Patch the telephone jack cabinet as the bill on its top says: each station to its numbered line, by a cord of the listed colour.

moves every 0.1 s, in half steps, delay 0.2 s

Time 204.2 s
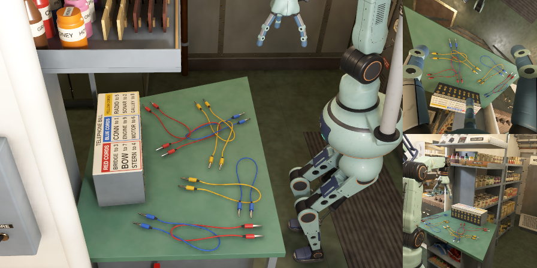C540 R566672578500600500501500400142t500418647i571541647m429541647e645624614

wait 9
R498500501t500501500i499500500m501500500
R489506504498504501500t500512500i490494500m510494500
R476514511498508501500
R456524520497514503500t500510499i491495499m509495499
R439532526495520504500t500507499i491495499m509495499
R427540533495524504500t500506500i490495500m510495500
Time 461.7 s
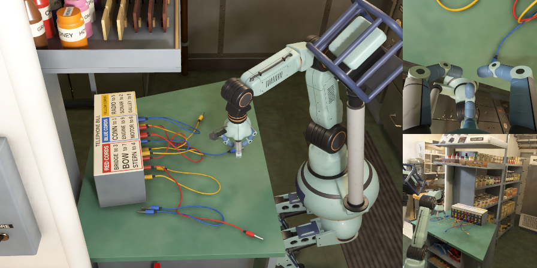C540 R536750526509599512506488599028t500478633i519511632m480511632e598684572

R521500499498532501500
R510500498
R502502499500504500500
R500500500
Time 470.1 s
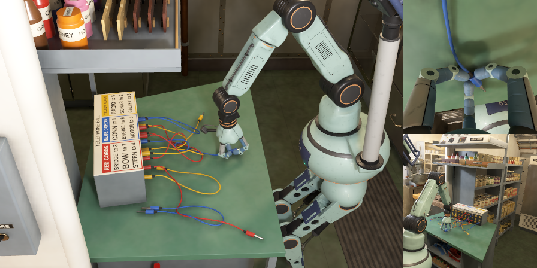C540 R531776547513599505563488577009t500492631i514509632m488504630e571643561

R490450514500478500500i484488488m513498492
R484436525500460500500t500509494
R478432538500440500500i484487488
R472434546500428500500
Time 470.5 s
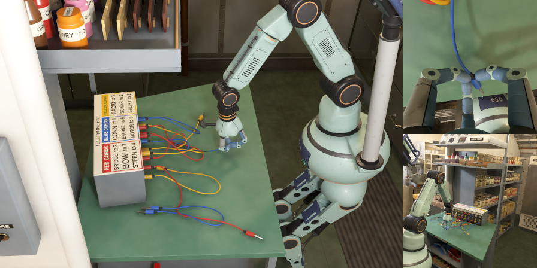C540 R530767549512599506553489584006t500494630i513511631m490500628e575640563

R467436550500424500500
R465438549502422499500
R458444547502422499500
R446452545500420500500
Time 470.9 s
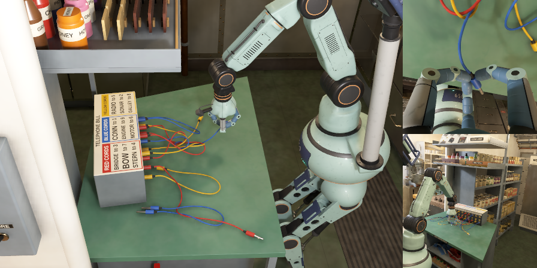C540 R523752559507599511502489599006t500494630i513511631m490500629e583634568

R435462543500420500500
R428470541503422501500
R423472540501422502500
R424474538501422502500
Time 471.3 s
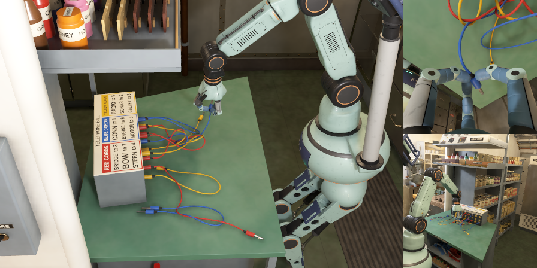C540 R510743569499599513446489583006t500494630i513511631m490500629e584633571

R425484533500422506500
R432496524498424513500
R442512515496426523500
R449526506489430527500
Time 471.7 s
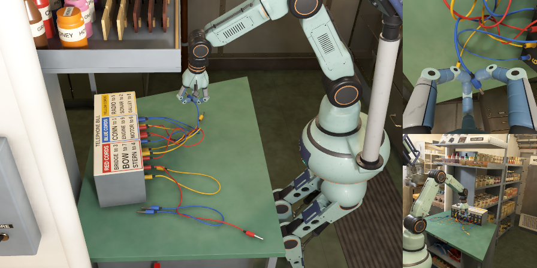C540 R493738577489599510409486539006t500494630i513511631m490500629e578637573

R451532501483434530500
R453534500480436528500
R454536502475436526500
R449536501472436523500
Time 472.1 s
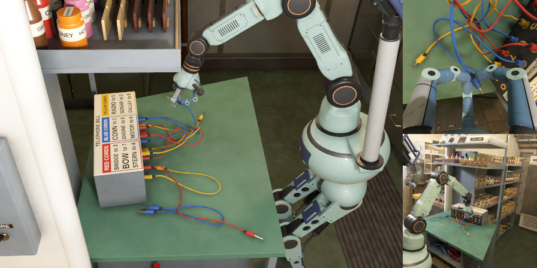C540 R481743577470595489405469492006t500494630i513511631m490500629e575638577

R446532498473444518500
R447530496475454513500
R453524494483470506500
R457518492491484503500
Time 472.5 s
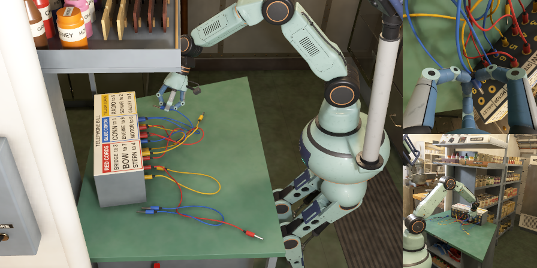C540 R470750576468585458422452461006t500494630i513511631m490500629e563648585

R468510493
R479504495
R490500497
hold
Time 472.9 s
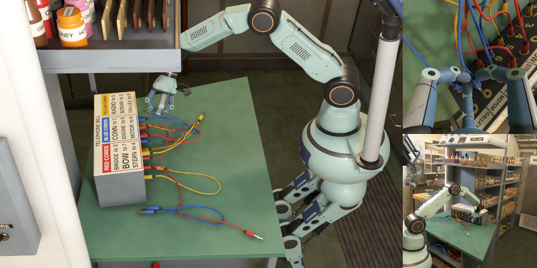C540 R462754574472582449428448455006t500494630i513511631m490500629e554659589

R500502500
hold
hold
R496504499501490502500
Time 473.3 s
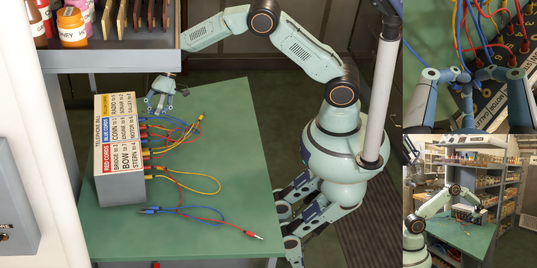C540 R461754574472582450428447456006t500494630i513511631m490500629e553660589

R489506498501482504500
R484506497499486503500
R486502497
R487498498500498500500
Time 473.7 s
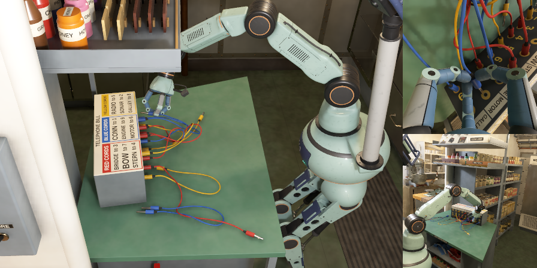C540 R459755574474581448432446450006t500494630i513511631m490500629e551663589

R489496498
R489498498
R489498498
hold
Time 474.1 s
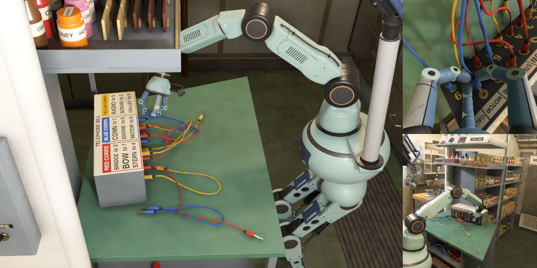C540 R457755573476581447433446449006t500494630i513511631m490500629e549666590

R496500501
hold
hold
R497496503501502502500
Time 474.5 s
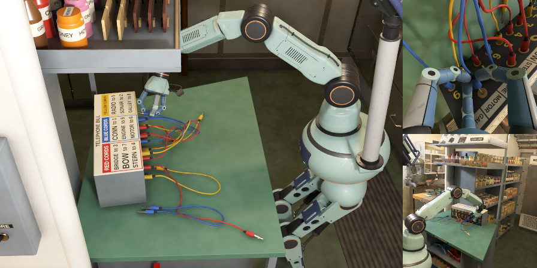C540 R456754573476581447433446449006t500494630i513510631m490500629e548667589

R495494504499502504500
R493490505496506508500
R491488505495508515500
R490492502493512522500
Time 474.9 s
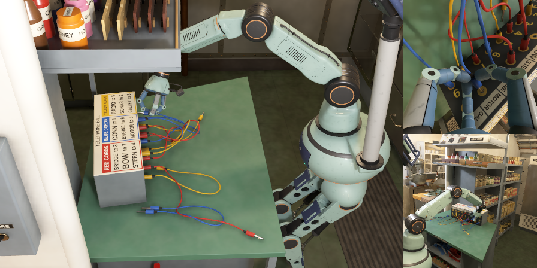C540 R455754573473580447434444450006t500493630i513510631m490500629e549666590

R487496498492514526500
R489500498492516526500
R489500500492516526500t500510493i483487487m513498491
R487500500492514526500
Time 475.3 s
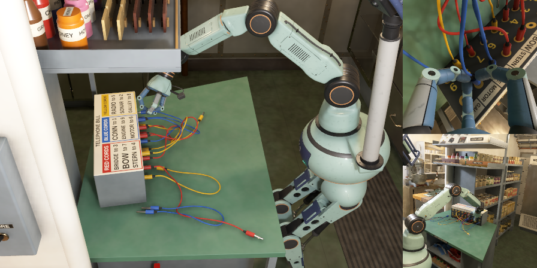C540 R453752573453570446441430460005t500494630i513510631m491500629e553660590

R485502499494514524500
R485500501497510514500
hold
R492500501
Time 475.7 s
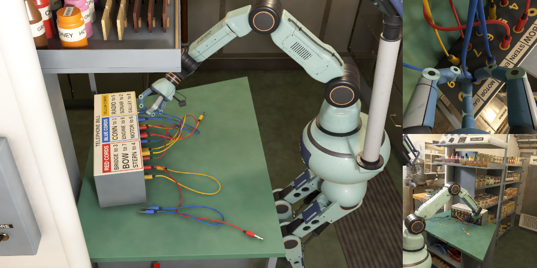C540 R451752573439559447449420468005t500494630i513509632m491500629e554659590

hold
R492500501
R485500499499502503500
R477502496
R475500496499502503500m513498490
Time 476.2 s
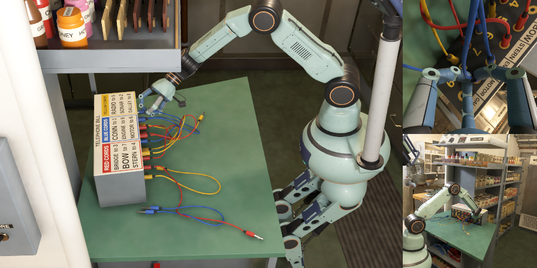C540 R451752573438559448450419469005t500494630i513509632m491500629e554659589

R480500497499502503500
R480498497499502503500
hold
hold
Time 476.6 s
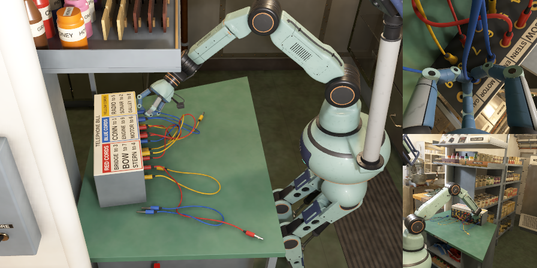C540 R449752573436557448451418470003t500494629i513503630m491500629e553660589

hold
R493498498t500510495i485497491m512496492
R504498499t500506497i488499493m509498494
R504496499t500497501i496504499m502502500
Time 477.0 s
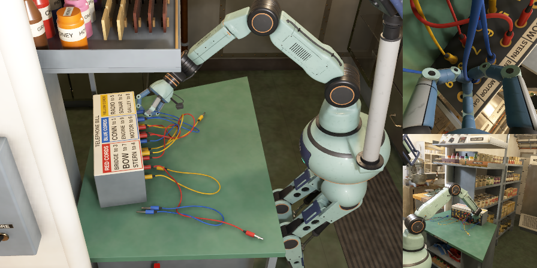C540 R448752573436556448452418470001t500494629i511500629m491500628e553660589

R506496498t500489503i503508502m495506503
R511496500t500487504i505509502m494507504
R518496502i504509502m494507504
R520492503502500499500t500496501m497507503
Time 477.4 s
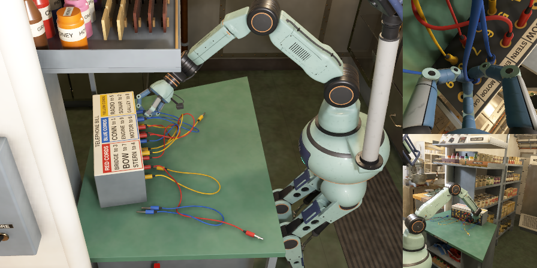C540 R449752573436556448451418471004t500492630i512501631m489502629e553660589

R520488503508500497500i501502500m499506501
R520480501517498494500m501504500
R518474502524498489500i499499500m501500499
R516470503529498487500m502498499
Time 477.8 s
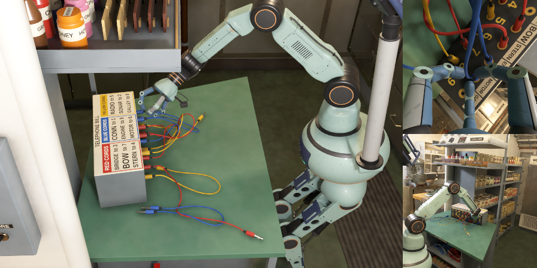C540 R453750574436558450451419469020t500483633i515509633m483510634e556656589

R513466502533500486500m502497499
R511466500533502484500t500501500
R509466501533502484500
R510468503533504484500
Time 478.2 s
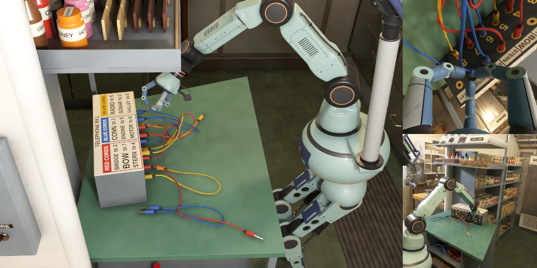C540 R457744575442572463445431452019t500483633i514509633m485510633e563648584

R510468503533504484500
R509476501524504485500
R505482502517504489500
R501492504511504494500
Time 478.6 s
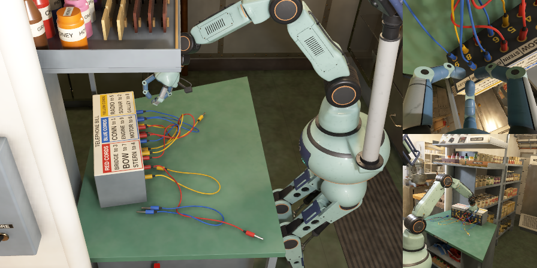C540 R459737575450585483437451439017t500483633i514509633m486509633e567644579

hold
hold
hold
R508506504499510498500t500494500i505503500m495503500
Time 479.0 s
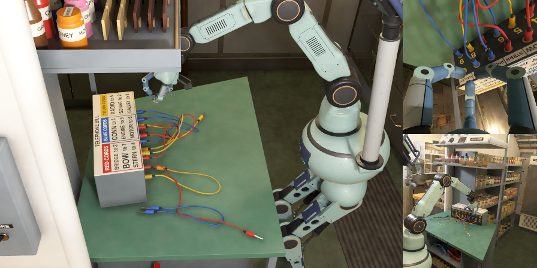C540 R459735576454588492434459437017t500483633i514509633m486509633e568644577

R518512508501526496500
R531518514500546494500t500496500i504502500m496502500
R541526519499562492500
R546530522498574488500
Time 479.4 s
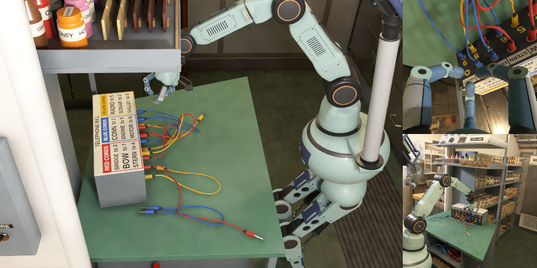C540 R461736577455589496427461444025t500479633i517510633m482510633e569643577

R549532525497580486500
R549534525496580489500
R549534525494580489500
R549532525490582491500
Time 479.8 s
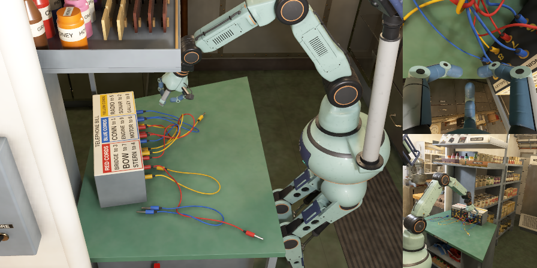C540 R471743582466593516406467489028t500478633i519511633m481511633e569643574

R549532525491582493500
R549534525489580493500
R547534524488580496500
R547534524489580498500
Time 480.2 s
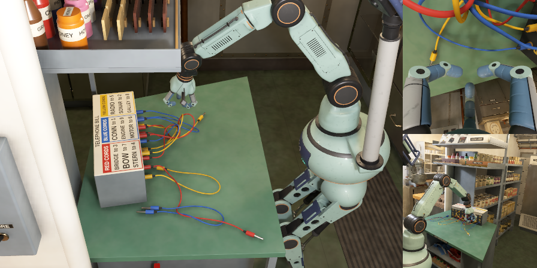C540 R483750588485596525416474547028t500478633i519511633m481511633e567645574

R547532524489580498500
R546530522487576500500
R542528521490570502500
R531522516492554503500
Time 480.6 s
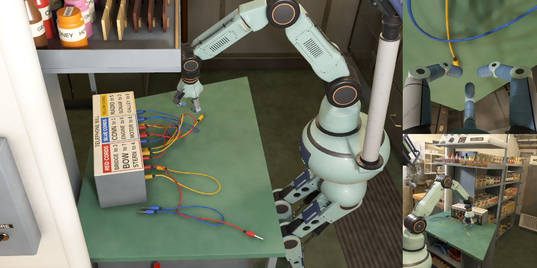C540 R495758594503598519464483592028t500478633i519511633m481511633e564647578

R520514510494532502500
R508506505498516501500
hold
hold
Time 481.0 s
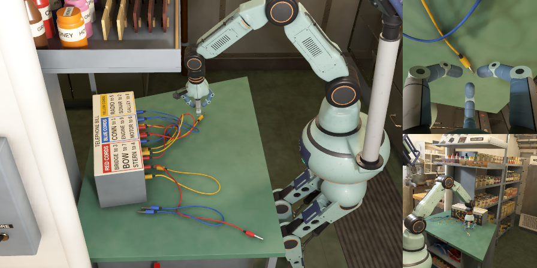C540 R501763597507599512497488599028t500478633i519511633m481511633e565647581

R502510493500498500500
R504524488500496500500
R505538483500496500500
R505546483500496500500
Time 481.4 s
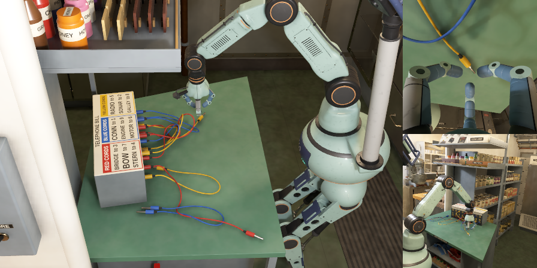C540 R501764597507599512499488599028t500478633i519511633m481511633e564647581

R502542489500496500500
R502534493
R501522497
R500512500
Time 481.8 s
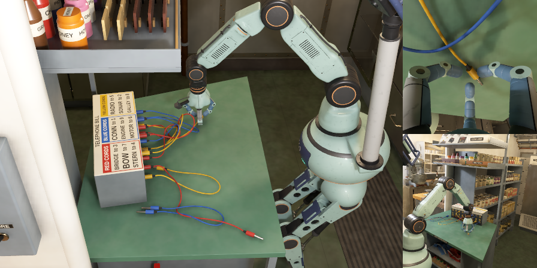C540 R502773594507599512496488599028t500478633i519511633m481511633e561650580

hold
Rt500499501
hold
hold
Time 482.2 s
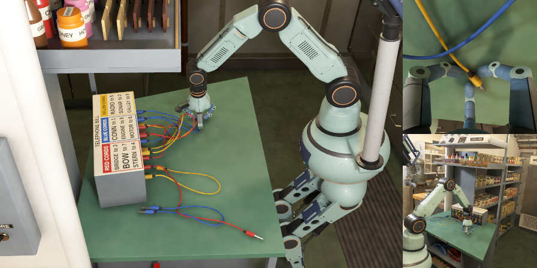C540 R502775593507599512496488599028t500479632i519511633m481511633e559651580

Rt500504501i496497500m504498500
hold
Ri495497500m504497500
R501504502t500503501i495498500m504497500
Ri499500500m501500500
Rt500503501
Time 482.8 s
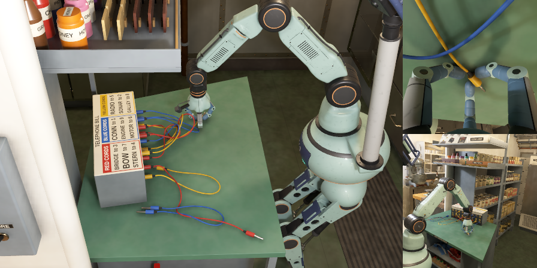C540 R502776593507599512496488599020t500483632i516508633m484509633e559652580

Rt500503501
Rt500503501
Rt500501499i495497497m505498497
Rt500505496i488493492m512493492
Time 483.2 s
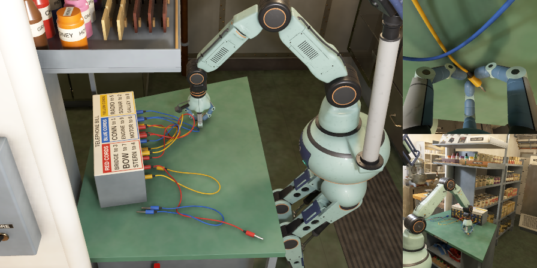C540 R502776593506599512496488599017t500486632i515508633m484509633e559651580

Rt500510493i482490487m517490487
Rt500510493i482490486m517491487
Rt500509494i482490487m516495489
Rt500508495i483488487
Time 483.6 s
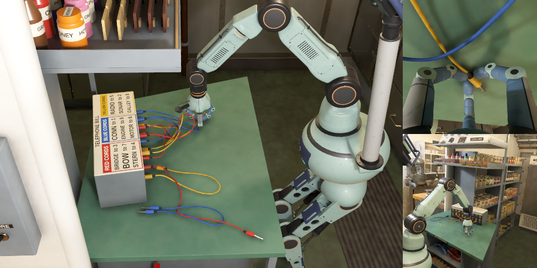C540 R502776594507599512496488599010t500489630i513508632m488503630e559652580

Rm514499492
Rt500508495i483487487
hold
Rt500509495
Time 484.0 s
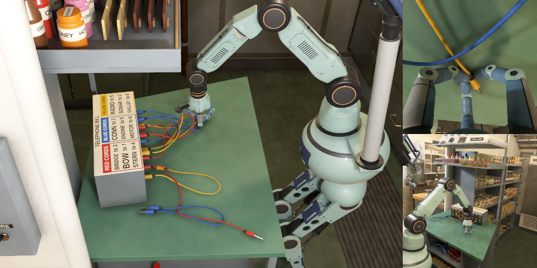C540 R502776594507599512496488599007t500491629i511510632m490498628e559652580

hold
hold
R498486501500496500500t500509494i483486486m515499491
R497470503500492500500
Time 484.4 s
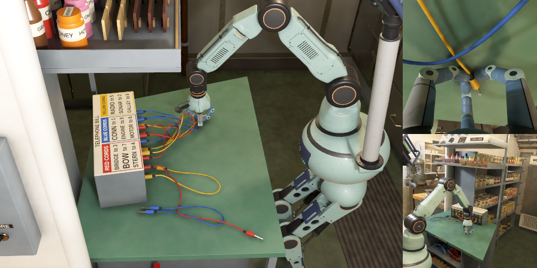C540 R502776594507599512496488599006t500492630i511510632m490498629e559652580

R491454512500476500500
R482442521500458500500
R473438531500440500500
R469440539500426500500
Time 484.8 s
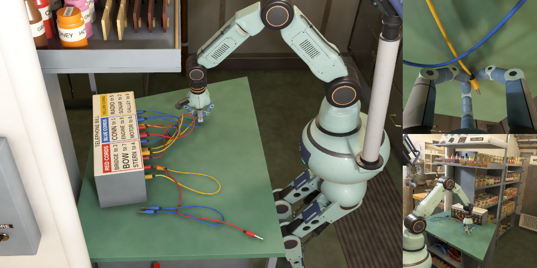C540 R501770595505599513486488598006t500492630i511511632m490498629e562649580

R466442542500422500500
R466442540500422500500
R463446528501422504500
R460450514502422510500
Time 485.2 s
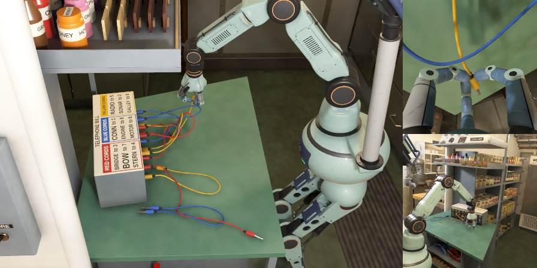C540 R494756602498599514439488579006t500492630i510511633m490498629e567645582

R459462493500422517500
R460476476496426525500
R460490472491428527500
R462502471488428526500
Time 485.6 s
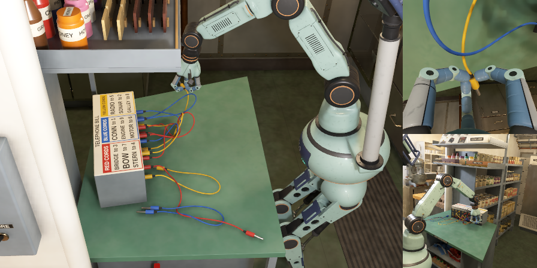C540 R485746605484598509407482532006t500492630i510511633m490498629e570642584

R463508469484430525500
R461510467478430523500
R461514467477430519500
R458522466474432518500
